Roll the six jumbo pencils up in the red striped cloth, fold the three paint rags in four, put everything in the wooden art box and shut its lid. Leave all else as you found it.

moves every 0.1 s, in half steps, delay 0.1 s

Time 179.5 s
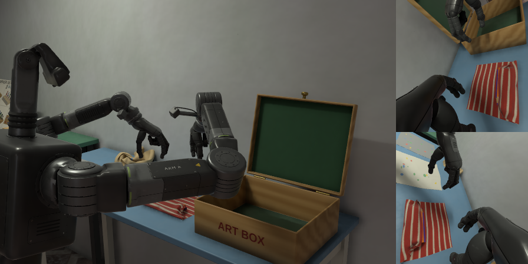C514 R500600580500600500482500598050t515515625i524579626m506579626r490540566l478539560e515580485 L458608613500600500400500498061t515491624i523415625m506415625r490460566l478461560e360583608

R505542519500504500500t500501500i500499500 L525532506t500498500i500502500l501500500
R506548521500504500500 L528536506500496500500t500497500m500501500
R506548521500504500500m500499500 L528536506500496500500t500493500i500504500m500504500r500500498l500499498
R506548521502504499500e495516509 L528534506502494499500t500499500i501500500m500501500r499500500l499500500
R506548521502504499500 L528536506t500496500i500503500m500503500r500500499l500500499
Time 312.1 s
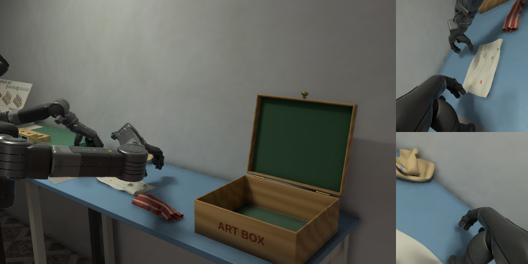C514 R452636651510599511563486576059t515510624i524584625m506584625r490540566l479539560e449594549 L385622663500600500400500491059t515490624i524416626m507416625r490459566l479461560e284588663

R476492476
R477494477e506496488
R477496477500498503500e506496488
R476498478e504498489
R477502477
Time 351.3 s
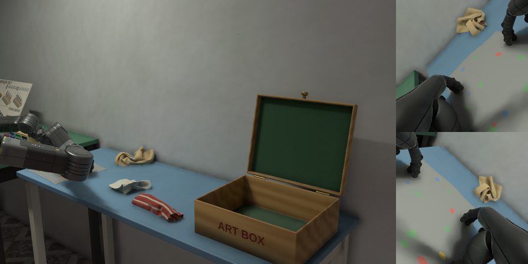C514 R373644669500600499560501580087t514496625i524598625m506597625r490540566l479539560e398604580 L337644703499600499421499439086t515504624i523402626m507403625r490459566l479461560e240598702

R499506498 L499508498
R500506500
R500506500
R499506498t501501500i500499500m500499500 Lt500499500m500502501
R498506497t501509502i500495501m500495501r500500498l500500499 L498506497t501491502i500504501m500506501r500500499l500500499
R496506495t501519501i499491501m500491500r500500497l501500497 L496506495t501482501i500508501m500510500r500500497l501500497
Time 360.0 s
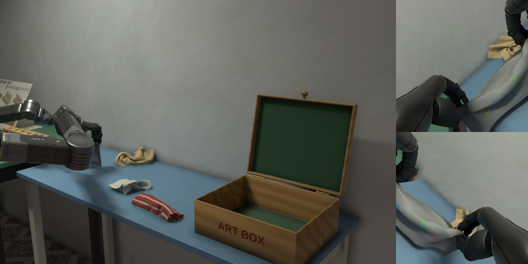C514 R387618686518596522549471582000t517545621i524560625m506559625r490542556l478542551e399596584 L349619717518595523429529436000t517454621i523441625m505445624r490457556l478458551e245593703

hold
hold
hold
hold
hold
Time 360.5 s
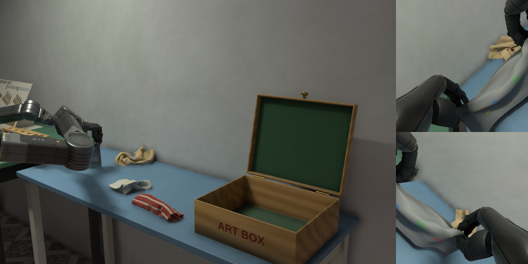C514 R387618686519596523549471582000t517545621i524560625m506559625r490542556l478542551e399596584 L349619717519595524429530436000t517454621i523441625m505445624r490457556l478458551e245593703

hold
hold
hold
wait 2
R499502498503500498500 L498502497503500498500
R498506497506500495500 L495506494504500495500
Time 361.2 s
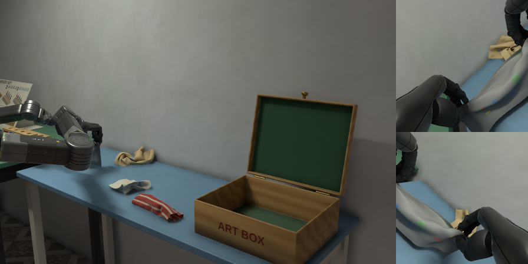C514 R387618686519596523549471582000t517545621i524560625m506559625r490542556l478542551e399596584 L349619717519595524429530436000t517454621i523441625m505445624r490457556l478458551e244593703

R494514492505500494500e501508492 L491514489505500494500
R490518487505500494500e501510489 L486516485
R485520484506500495500e503514488 L484518482505500496500
R482518481505500496500 L482516481505500496500e482508499
R483516478505500496500 L483514478505500496500
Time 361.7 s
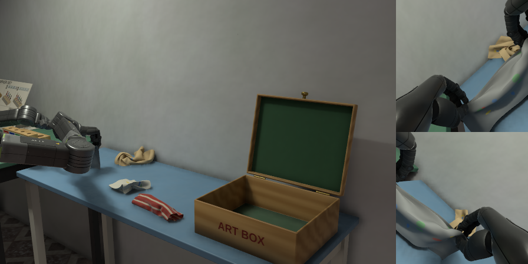C514 R385623684523593528548464580000t517545621i524560625m506559625r490542556l478542551e399599581 L346623714523593528431536437000t517454621i523441625m505445624r490457556l478458551e240597702

R482512476505500496500 L483512478505500496500
R482518476505500496500 L483518478505500496500
R481516479505500496500 L483516478505500496500
R484518479505500496500 L483516478505500496500
R483518478505500496500 L482516481505500496500
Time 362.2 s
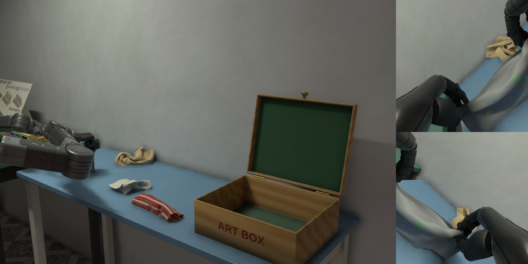C514 R381627679526591531547460579000t517545621i524560625m506560625r490542556l478542551e399603577 L342627709526591531432540439000t517454621i523441625m505445624r490457556l478458551e236600701

R483518478505500496500 L482518481505500496500
R482518481505500496500 L484520479505500496500
R482520481505500496500 L484520479505500496500
R485522481504500495500 L485520481505500496500
R485522481505500496500 L485520481505500496500
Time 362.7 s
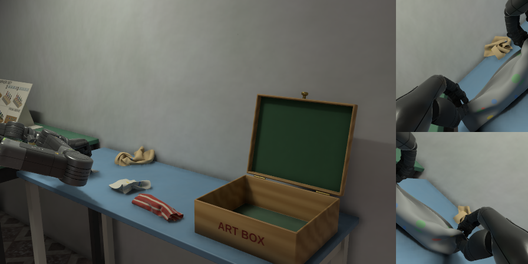C514 R377631674529589535545455577000t517545621i524560625m506560625r490542556l478542551e399607574 L339632705529589535433545441000t517454621i523441625m505445624r490457556l478458551e233604700

R485522481505500496500 L485522481505500496500
R483526485505500496500 L482540481502500499500e488518494
R504490515497500500500 L500500510498500501500
hold
hold
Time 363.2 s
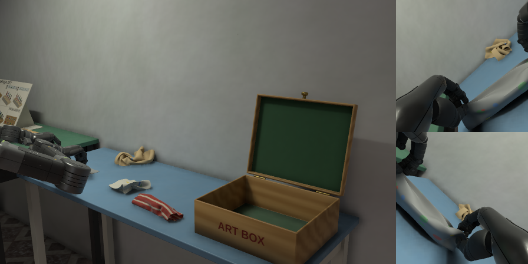C514 R376634672531588537544452576000t517545621i524560625m506560625r490542556l478542551e398610573 L338631704531587538435548442000t517454621i523441625m505445624r490457556l478458551e232605699

L499504498
hold
L497498500500500500500e501488504
Le502478509
Le502470509
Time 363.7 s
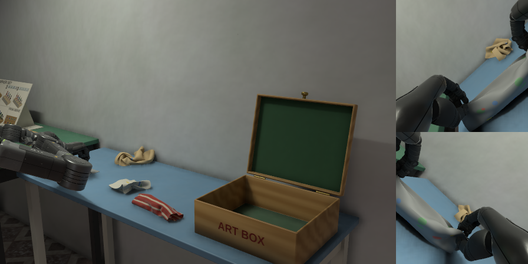C514 R376634672530588536545453576000t517545621i524560625m506560625r490542556l478542551e398610573 L338632704531587538434548442000t517454621i523441625m505445624r490457556l478458551e232605700

hold
hold
L499498498
hold
hold
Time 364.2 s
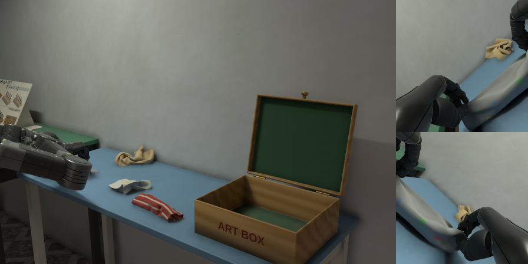C514 R376633672530588536544453576000t517545621i524560625m506560625r490542556l478542551e398609572 L338631704531587538435548442000t517454621i523441625m505445624r490457556l478458551e232601701

hold
hold
L499498496e505480506
Le507456512
Le511442514
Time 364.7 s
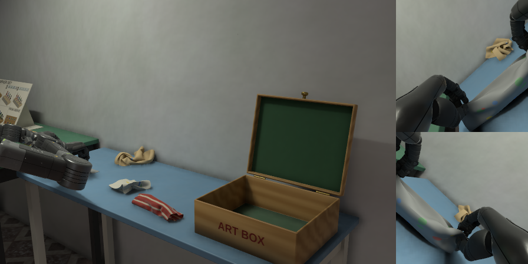C514 R376634673530588536544453576000t517545621i524560625m506560625r490542556l478542551e398609572 L338631704531587538435548442000t517454621i523441625m505445624r490457556l478458551e233597702

Le513440513
Le514440512
Le519438508
Le519438505
Le518440504
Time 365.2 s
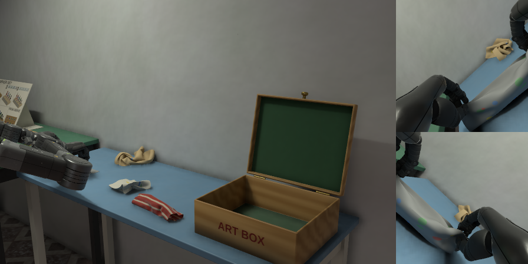C514 R376634673530588536544453576000t517545621i524560625m506560625r490542556l478542551e398609573 L338631704531587538435548442000t517454621i523441625m505445624r490457556l478458551e236585704

Le514456502
L500498500
hold
hold
hold
R498500497498500501500 L496502495498500501500
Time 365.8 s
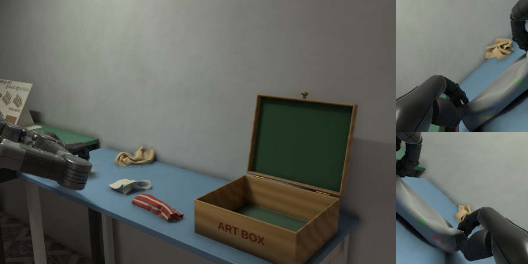C514 R376634673530588536544453576000t517545621i524560625m506560625r490542556l478542551e398609573 L338631704531587538435548442000t517454621i523441625m505445624r490457556l478458551e239576705

R496502495496500505500 L495506494495500504500
R494504492493500508500 L494510492492500506500
R493506491492500509500 L493510491491500507500
R493506491489500509500 L491512489489500509500
R493506491489500509500 L493514488490500510500
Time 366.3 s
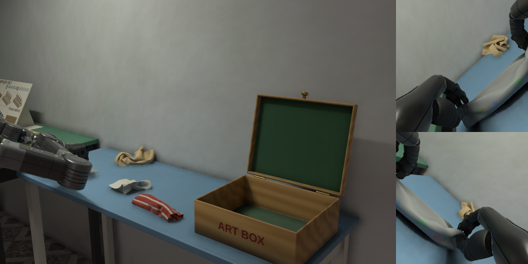C514 R374635671525592531547461579000t517545621i524560625m506560625r490542556l478542551e398609573 L336634702526591532432541439000t517454621i523441625m505445624r490457556l478458551e238576705

R490508490489500509500 L493516488490500510500e506490501
R490510490493500508500 L493514488491500507500
R494506492495500504500 L494508492494500505500
hold
hold
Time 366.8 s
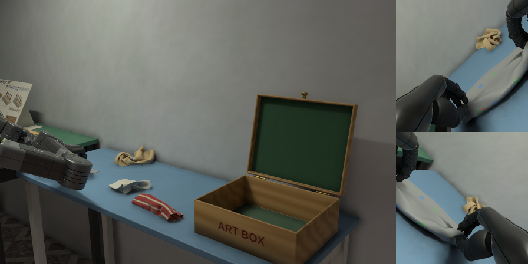C514 R373637669521595525549468581000t517545621i524560625m506559625r490542556l478542551e398609573 L335637700521594526430533437000t517454621i523441625m505445624r490457556l478458551e239575705

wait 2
R496504495500500503500 L496504495497500502500
R494510492498500504500 L493510491495500504500
R493512491495500504500 L491512489495500504500
R493508491495500504500 L491510489495500504500
R494506492 L492508493495500504500
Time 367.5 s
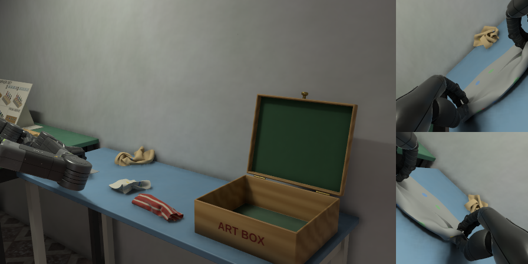C514 R372640668519596523549471582000t517545621i524560625m506559625r490542556l478542551e398610573 L334639699519595523429530436000t517454621i523441625m505445624r490457556l478458551e239575705

R495504494497500502500 L495506494
hold
hold
hold
R500498500t500511496r500501500 L500498500i499509497
R502498503t500505498i499494498m500495497r500500502l500499501 L502496503t499494498i499506498m500503498r500501502l500500501
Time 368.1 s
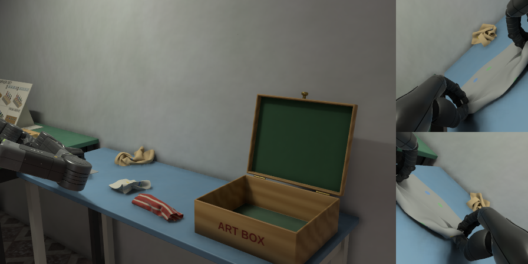C514 R371641667517596521550473582000t517545621i524560625m506559625r490543556l478542551e398610573 L333641698518596521429528435000t517454621i523441625m505445624r490457556l478458551e239576705

R502496503t499493502i500501500m501502500r500499503l500499503 L504496502t498507501i500500499m501496500r500502507l500501503
R502494503t498487503i500503501m501503501r500498507l501497506 L504494502t498512503i500498500m501495501r500502506l501503506
Rt498481503i500509501m501510501r500499505l501498507 Lt498519503i501492501m501489502l501502506
R500496500t499486502m500508501 Lt499514502r500500502
Rr500500502 Lr500500502l500500503
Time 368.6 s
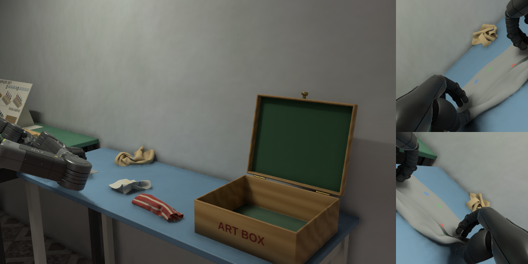C514 R371640668517596521550473582022t515529624i524565625m507566625r490541563l479539558e397610573 L334640699518596521429528435017t515469624i524436625m507436625r490460562l479461557e239575705

Rt500498500r500500502 Lt500502500r500500502
Rr500500502 Lr500500502
Rt500499500i500501500m500501500 Lt500501500i500498500m500499500r500500502
R498498497t500498500i500502500m500502500r500499501 L499496498t500503500i500497500m500498500
R498496494r500499501 L498496497
R495496491 L495496494t500503500i500498500m500498500
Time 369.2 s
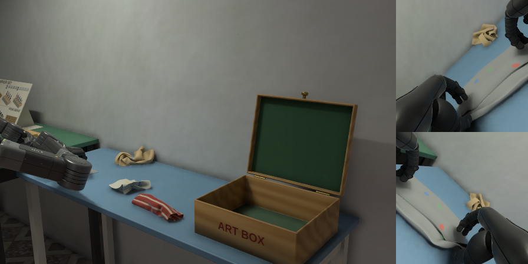C514 R371640668517596521550473582032t515524625i524570625m506570625r490540566l479539559e398610573 L334640699518596521429528435029t515475624i524431626m507431626r490460566l478461560e239575705

R494498489 L492496493
R493498488 L490498490
R492498486 L490498490
R492496486 L489496489
R492494486 L489492489
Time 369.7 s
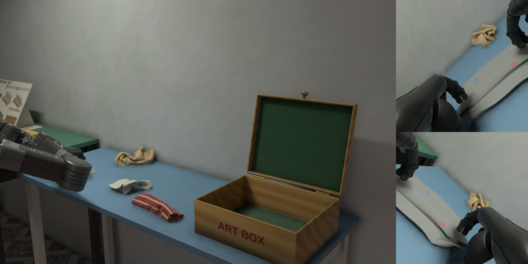C514 R370640665517596521550473582032t514523625i524570626m506570626r490540566l479539559e398610572 L332640697518596521429528435032t515477624i524430626m507430626r490460566l478461560e238575705

R492488486e506492498 L489488489e496488501
R493484488e507488499 L490482490
R493474491 L491474492
R494468492 L492468493
R494462492 L494462495
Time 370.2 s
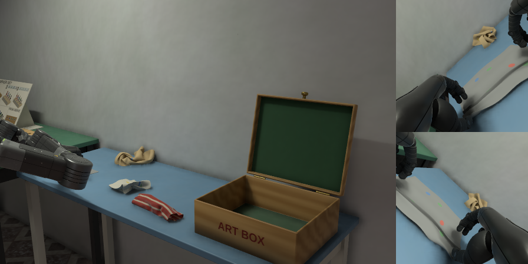C514 R368636662517596521550473582032t514523625i524570626m506570626r490540566l479539559e399608571 L329636695518596521429528435032t515477624i524430626m507430626r490460566l478461560e236573705

R495462494 L495462494
R495468494 L497468492
R496476495 L496478495
L499488498
L499492498
